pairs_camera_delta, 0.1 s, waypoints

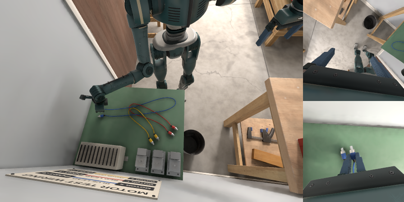R -322 49 884, -23 44 87, -19 -90 40, 15. L 498 -253 565, 10 39 91, -97 24 0, 110. Base. Camera 838, -10 -39 -91

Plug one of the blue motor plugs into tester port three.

R: position x=-2 y=+25 z=-41 rotation rx=-2.3 ry=-8.1 rz=-20.4 grip=-14 | base forward=+0 left=+0 turn_left=+0.0
